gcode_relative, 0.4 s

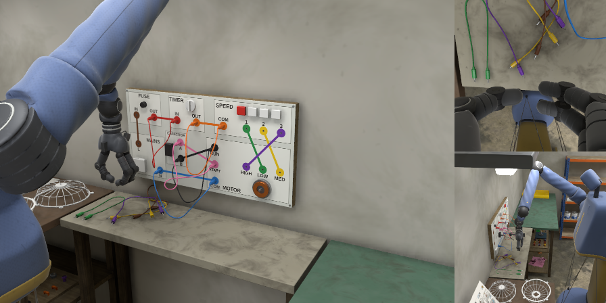R 660 113 975, 0 -1 -100, 3 -100 1, 21, tips 0 -23 159, 15 21 160, -15 21 160. Base. Camera -398 -933 1526, 83 48 -29, 50 -87 -1

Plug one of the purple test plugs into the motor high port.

G91 G1 X-7.3 Y26.3 Z-42.0 A-0.2 B0.1 C29.8 S20.9
